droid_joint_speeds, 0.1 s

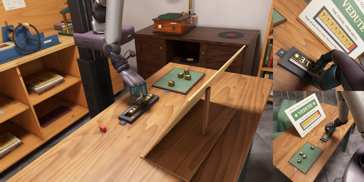R joints 23 51 -20 115 -56 -38 28, 456 -245 46, 3 -10 -99, 100 0 3, 19, tips 15 30 124, 24 64 125, 6 64 125, -10 40 66, -21 39 60. Torso joints 775. Base. Camera 973 -860 528, -57 67 -48, 79 61 -9

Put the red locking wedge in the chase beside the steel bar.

[0.00, -0.12, 0.00, 0.04, -0.10, 0.05, 0.08, 0.80, 0.000, 0.000, 0.000, 0.000, 0.000, 0.000, 0.000, 0.000, 0.000, 0.000, 0.000, 0.000, 0.000, 0.000, 0.000, 0.000, 0.000, 0.000, 0.00]
